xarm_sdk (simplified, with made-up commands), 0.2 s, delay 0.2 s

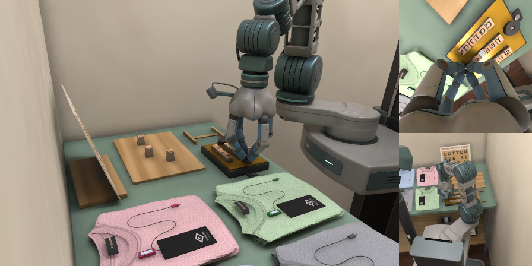R 411 105 54, 0 0 -100, -97 -24 0, 13, tips 0 -16 158, 16 0 157, 0 16 157, -16 0 157. Base. Camera 650 702 353, -18 -91 -37, -98 19 2
arm.set_servo_cartesian([411.4, 104.8, 53.9, 179.9, 0.0, -75.9])
arm.set_gripper_position(71)
arm.move_thumb(0.0, -16.3, 157.6)
arm.move_index(16.3, 0.0, 157.2)
arm.move_middle(0.0, 16.1, 157.4)
arm.move_ring(-16.0, 0.0, 157.2)
base.move(0.0, 0.0, 0.0)

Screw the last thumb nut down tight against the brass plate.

arm.set_servo_cartesian([411.2, 105.0, 44.7, 179.8, 0.0, -64.4])
arm.set_gripper_position(73)
arm.move_thumb(0.0, -16.5, 157.7)
arm.move_index(16.7, 0.0, 157.4)
arm.move_middle(0.0, 16.4, 157.9)
arm.move_ring(-16.7, 0.0, 157.9)
